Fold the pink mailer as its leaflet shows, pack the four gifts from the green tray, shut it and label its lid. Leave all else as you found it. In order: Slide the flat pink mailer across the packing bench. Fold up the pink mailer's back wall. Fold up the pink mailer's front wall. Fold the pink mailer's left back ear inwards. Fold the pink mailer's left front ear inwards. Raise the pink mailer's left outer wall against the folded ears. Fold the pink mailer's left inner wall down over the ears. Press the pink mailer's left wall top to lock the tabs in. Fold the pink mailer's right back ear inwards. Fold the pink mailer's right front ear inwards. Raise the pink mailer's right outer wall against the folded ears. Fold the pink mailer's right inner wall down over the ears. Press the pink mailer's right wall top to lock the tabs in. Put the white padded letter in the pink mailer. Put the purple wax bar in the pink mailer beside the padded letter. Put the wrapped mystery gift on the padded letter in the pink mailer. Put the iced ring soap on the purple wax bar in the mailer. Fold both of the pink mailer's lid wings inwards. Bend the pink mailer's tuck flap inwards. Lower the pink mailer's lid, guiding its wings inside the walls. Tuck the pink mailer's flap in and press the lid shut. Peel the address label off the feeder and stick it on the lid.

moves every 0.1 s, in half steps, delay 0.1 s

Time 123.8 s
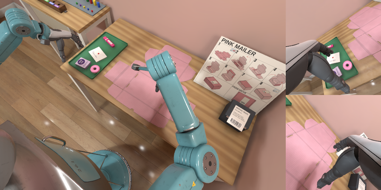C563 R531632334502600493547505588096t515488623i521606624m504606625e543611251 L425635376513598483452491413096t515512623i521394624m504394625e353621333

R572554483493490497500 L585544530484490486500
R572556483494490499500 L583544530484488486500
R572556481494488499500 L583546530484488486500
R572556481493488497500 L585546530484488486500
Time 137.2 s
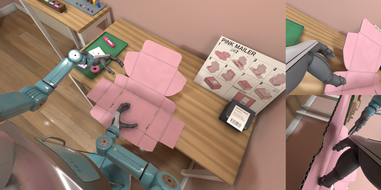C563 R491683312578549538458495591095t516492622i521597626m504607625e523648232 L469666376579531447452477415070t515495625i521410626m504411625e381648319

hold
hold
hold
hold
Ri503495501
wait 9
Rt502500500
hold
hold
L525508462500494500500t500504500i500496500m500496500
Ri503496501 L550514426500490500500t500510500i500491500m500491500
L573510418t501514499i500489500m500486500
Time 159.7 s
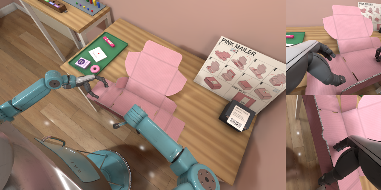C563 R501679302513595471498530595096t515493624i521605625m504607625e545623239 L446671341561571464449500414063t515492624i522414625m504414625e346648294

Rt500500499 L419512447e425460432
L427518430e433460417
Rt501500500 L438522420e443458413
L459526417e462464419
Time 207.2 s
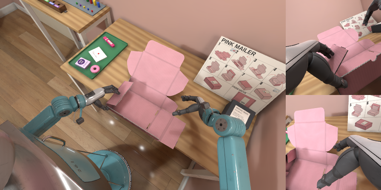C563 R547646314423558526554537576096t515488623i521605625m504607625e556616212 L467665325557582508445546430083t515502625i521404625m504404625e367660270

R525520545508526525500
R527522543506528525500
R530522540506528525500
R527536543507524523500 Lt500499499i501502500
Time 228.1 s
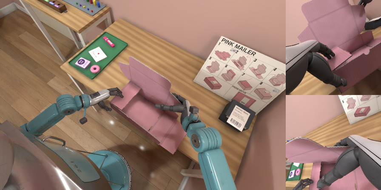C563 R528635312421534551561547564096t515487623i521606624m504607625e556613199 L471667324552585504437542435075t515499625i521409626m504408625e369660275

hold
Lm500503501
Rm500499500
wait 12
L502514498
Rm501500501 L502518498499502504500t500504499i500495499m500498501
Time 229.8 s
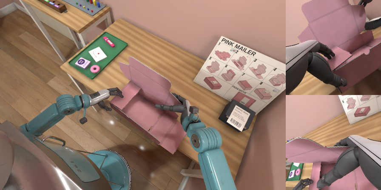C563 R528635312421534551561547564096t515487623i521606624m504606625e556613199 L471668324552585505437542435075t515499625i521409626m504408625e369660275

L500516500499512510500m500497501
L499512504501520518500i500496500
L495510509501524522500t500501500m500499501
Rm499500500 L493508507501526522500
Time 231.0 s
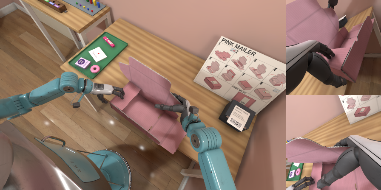C563 R528635312421534551561547564096t515487623i521606624m504607625e556613199 L469667329527596495405526485068t515492624i521411625m503408624e366649313

L506514511501536510500t502468495i500521498m501512500
L508514511503536508500t502473494i500521497m501515500
L505516509503536508500t499515502i500500499m501506502
Rm500499500 L505518509503536506500t499522502i500497500
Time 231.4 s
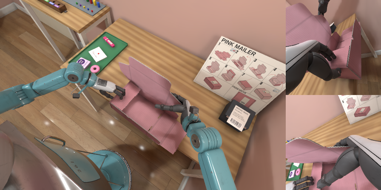C563 R528635312421534551561547564096t515487623i521606624m504607625e556613199 L470666331524597492404524511035t516471622i521423625m504418624e370644322

L508520511503536506500t499525502m501502502
L510520511501536506500t500501500i500503501m500501502
L511520508501534504500m500503502
L511522506500530500500t500493500i500505500m499502503
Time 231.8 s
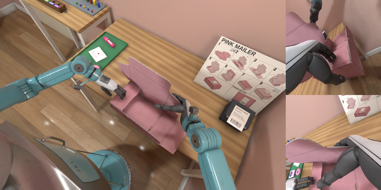C563 R528635312421534551561547564096t515487623i521606624m504606625e556613199 L472666333522597489410525535047t515486624i521422626m505426622e376641327

L509522509500528500500t500495500i500504500m499500503
Rm500500501 L509524509502528500500t500493499i500505499
L512524510502528500500t501483497i500511498m500500502
L513518508502526500500t501482496i499512497m500503500
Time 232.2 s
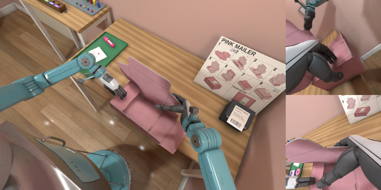C563 R528635312421534551561547564096t515487623i521606624m504606626e556614199 L474669335523596484420528553034t515476624i521429625m504427624e382640329

L509520507507516509500t501492499i500505500m500502500
L509528507515506518500t499503501i500500501m500499501
L513534504517502522500t499505501
L512534502517500522500i500499500
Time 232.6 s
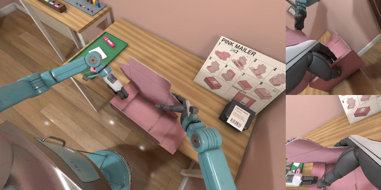C563 R528635312421534551561547564096t515487623i521606624m504606626e556613199 L476673336513599490422516561030t516474623i521429625m504428625e389638331

L508532503518498524500t500503500i500499500m500499500
R500500500 L508530503518498524500t500503501i500499500m500499500
Rm500500499 L510528502517500522500
L510524502517500518500t500498500i500502500
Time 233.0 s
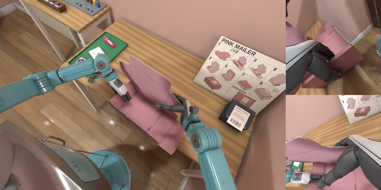C563 R528635312421534551561547564096t515487623i521606624m504606626e556613199 L477679337496600503421495561036t515478624i521427625m504426625e395636332

L505516503m500501500
L499506506500500500500t500494499i500505500m500504500
L497504507497500496500t500493499
L497502507495500495500t500493499i499506499m500504499
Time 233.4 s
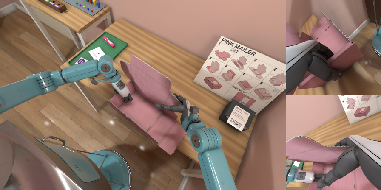C563 R528635312421534551561547564096t515487623i521606624m504606625e556613199 L478681338493600506421491561031t515475624i522430625m504429625e397636332

L495500507492500489500t500492498i499507498m500504499
L493498509487500484500t500491498i499507498m500504499
L493498507485500482500t501492499i500507499
L493498505487500484500t501492499i500506499m500503500
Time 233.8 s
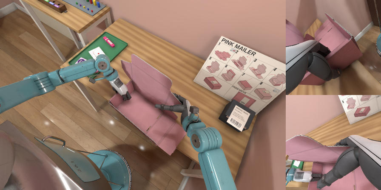C563 R528635312421534551561547564096t515487623i521606624m504606625e556613199 L477681339503600498421504561022t515470623i521435624m504433624e393637331

L495498505492500489500t501491498i500507498m500503499
Lt500491498i500508498m500504500
Lt500491497i500509498m500504499
Lt500490497i500509498m500504499
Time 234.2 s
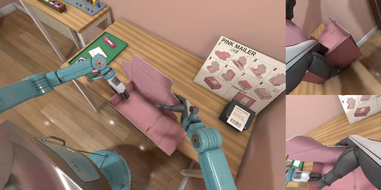C563 R528635312421534551561547564096t515487623i521606624m504606625e556613199 L476681340508599494421510561016t516467623i521437624m504436624e391638331

Lt501488496i499510497m500505498
Lt501487496i499510497m500505499
Lt501485496i499511497m500505499
Lt501484495m500505499
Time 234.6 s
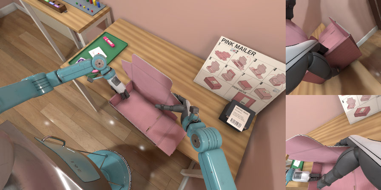C563 R528635312421534551561547564096t515487623i521606624m504606625e556613199 L476681340508600494421510561012t515466623i521440624m504438624e391638331

Lt501483494i500512496m500506498
Lt502483494i500513495m500507498
Lt502483494i500513495
Lt501484494i499512495m500506498
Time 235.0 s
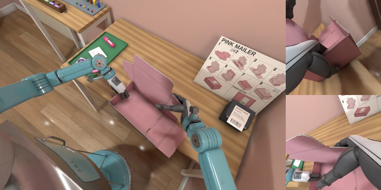C563 R528635312421534551561547564096t515487623i521606624m504606625e556613199 L476681340508600494421510561005t515461622i521443624m504441624e391638331

Lt502482493i499513495m500507498
L498500498t502481492i499514495m500507497
Lt502479491i499515494m501508497
hold
Lt502478490i499516493m501509496
hold
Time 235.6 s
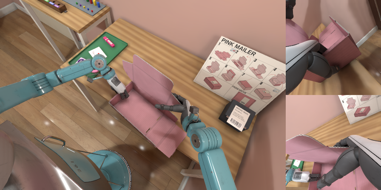C563 R528635312421534551561547564096t515487623i521606624m504606625e556613199 L476681339508600494421510561004t515461622i519443624m505442624e391638331

hold
hold
hold
hold
hold
hold
hold
hold
hold
hold
hold
hold
hold
hold
hold
hold
hold
hold
Lt502478491m500510495
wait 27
Lt502479491m500511494
hold
hold
hold
hold
hold
hold
hold
hold
hold
hold
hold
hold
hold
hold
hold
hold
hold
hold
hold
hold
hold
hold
R489500510500492500500 L483498496500492500500
R479500521500484500500 L466498491500484500500
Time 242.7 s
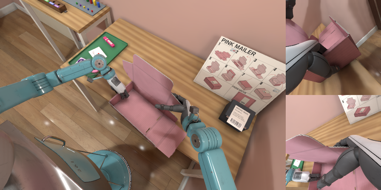C563 R528635313420534549560547565096t515487623i521606624m504606625e556614200 L475680339508600495420510560004t514462623i519444624m504442624e389638331

R474500526500480500500 L458500490500480500500
R477500524500482500500 L462500491500482500500t501484494i501512495m501508496
R494500515500490500500 L477500493498490500500t500495499i501504499m500503499
R511498504 Lt500501500i500499500m500499500
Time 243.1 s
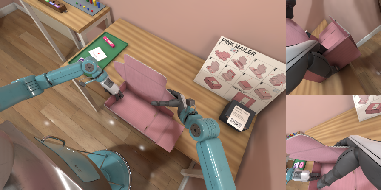C563 R523635317414534539551547572096t515487623i521606624m504606625e556616208 L467681337508600495414510550005t514463623i520444624m504442624e379640328

R518500497 L500496500i499499500
R519500495 L500492502t500499500i499500500
R518500497 L500474502500504498500t500499500i499500500
R518500497 L500456502497508496500t500502500i500497500m500497500
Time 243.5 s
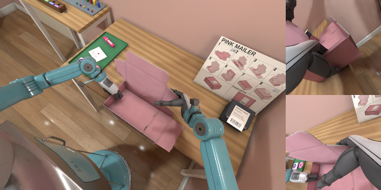C563 R527635317414534539551547572096t515487623i521606624m504606625e556616207 L467678337509599495414510551009t514465624i519442625m504440624e379639329

R520502497 L501436504497510494500t501507500i501493500m500493500
R519502495t500508502i500492502m500496501 L501424506497510494500t501509500i502492500m500493501
R521502493t500510502i500490502m500491501 L499430506t501506501i502495501m500497501
R523506491t500509501m500488500 L495446507i501499501
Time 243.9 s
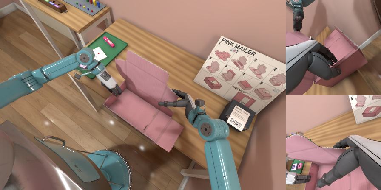C563 R531636316414534539551547572092t515493624i521599625m504602626e556616206 L468664338512599493418514556023t515472624i520434625m504434625e380635333

R523508489t500505500i500495500m500496500 L487474508
R522508487t500504500i500496500m500496500 L483500511
R522510487t500504501i500498500m500499500 L487518508
R524510486t500512501i500493501m500494500 L495524505
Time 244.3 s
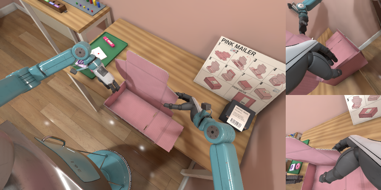C563 R536638313414534539551547572079t515500625i521594626m504595626e556616204 L465662340512599492418514556023t515473625i521435625m504434625e378634334

R524510486t500501500i501500500m500500499 L500524502500502500500
R522510487t500506500i500496500m500498500 L500520500
R524510486t500494499i500503499m500501500 L500516500
R523510489 L498518500m501499501
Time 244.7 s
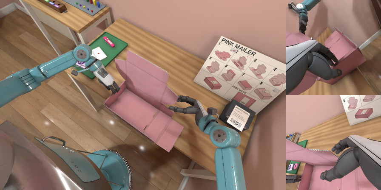C563 R541640310414534539551547572071t515505625i521590626m504593625e556616202 L465665340513599492419515556023t515473625i521435625m504436624e378635333

R513506494t500495499 Lm501498502
hold
L496516501i501499500m500497503
hold
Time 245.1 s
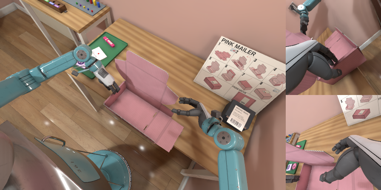C563 R543640309414534539551547572078t515500624i521593625m504593625e556616201 L465665340513599492419515556023t515473625i521435625m504436623e378635333

Lm500497504
Lm500496504
R502504500500498498500t500504500i500497500m500497500 L498510500501500506500t500502500i500497500m500493504
R505526491504498485500t500506500i500494500m500495500 L504486499506500513500t500508500i499492500m500485504
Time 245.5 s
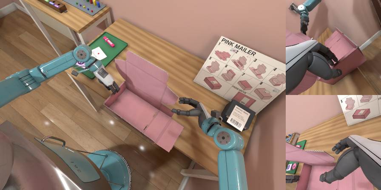C563 R543641309414534539551547572077t515501624i521593625m504593625e556616201 L465665340513599492419515556024t515473625i522433625m504435625e378635333

R506552483508496473500t500506500m500495500 L515458494511502519500t500513500i499487500m500479503
R507564477509494466500t500505500i500495500m500495500 L533450477511502517500t500517500i500484500m500479500
R508564475509494466500t500508500i500495500m500498500 L545464461508502511500m500490498
R506564475509496466500t500502500i500498500m500498500e496502472 L552482452m500498498
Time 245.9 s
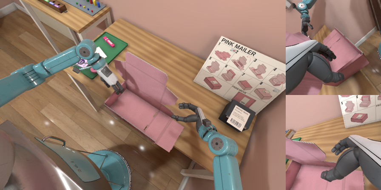C563 R545653305422550539557530576063t515508624i521585625m504587625e554618196 L471657336502600499418502558060t515489625i521417626m504412627e387631337

R506566475509496466500 L555494449i500498500m500502499
R506566475509494466500i500501500 L552510452m500502499
R505566479509494466500 L544526457
R506566501508496471500t500499500 L524550474
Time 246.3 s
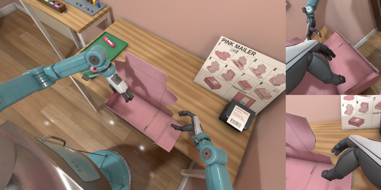C563 R547668300435565540559509580062t515509624i521585625m504586625e552620191 L481659326501600499419501558062t515492625i521415626m504415625e396633335

R504564526507498477500 L509568491
R476556540504498485500 L500578500
R449544538 L500576500
R459524524 L500568500
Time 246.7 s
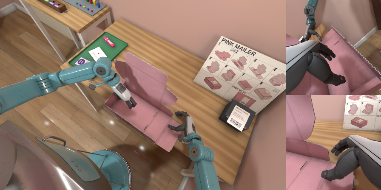C563 R542680307443571541558500581062t515508624i521585625m504586625e549628197 L483674325501600499419502558062t515492625i521415626m504415625e396638330

L500558500
L500542500
R497500496 L500528500
R479500481 L498516500
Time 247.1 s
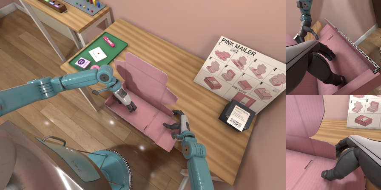C563 R540681307443571541558500581062t515508624i521585625m504586625e548629198 L483683325502600499419502558063t515493625i521415626m504415625e395641328

R459500468
R445498468
R438496477 Lt500499500
R434492492
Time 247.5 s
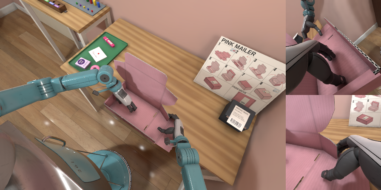C563 R530680301443571542559500581063t515508624i521586625m504586625e545631190 L483683325501600500419501558063t515493624i521415626m504415625e395641328

R434490504502500498500
R438488521507502495500
R447486536511504492500i501498500
R454488547512508488500 Lt500498500
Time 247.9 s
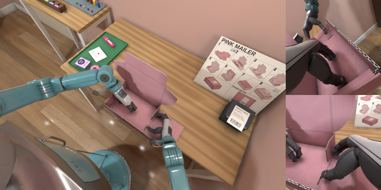C563 R517678304446571546560494580062t515508624i521585625m504586625e537641191 L483683325501600500419501558063t515493624i521415626m504415625e395641328

R462492554514508486500
R472496559515510482500
R486498553515510482500i500501501
R506488497510506488500
